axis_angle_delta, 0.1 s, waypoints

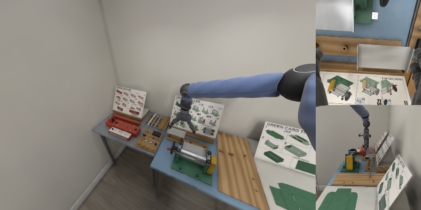R 764 108 182, -1 -1 -100, -2 100 -1, 152, tips 0 -98 173, 15 97 175, -15 97 174. Base. Camera 140 34 830, 75 35 -56, 42 -91 0

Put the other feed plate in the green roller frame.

position: 2.0 3.9 -1.1; rotation: 0.70 -0.21 -0.69 0.8; thumb: 0.0 0.0 0.0; index: 0.0 0.0 0.0; middle: 0.0 0.0 0.0
base: 0.0 0.0 0.1
